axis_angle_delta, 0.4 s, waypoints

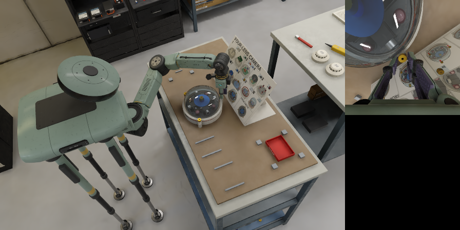R 742 30 91, 2 0 -100, 61 79 1, 24. Base. Camera 304 -905 1312, 9 60 -80, 94 -32 -14

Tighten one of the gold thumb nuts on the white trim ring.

position: 0.3 0.1 1.0; rotation: 0.00 0.00 1.00 2.6; gripper: 2.6
base: 0.0 0.0 0.0
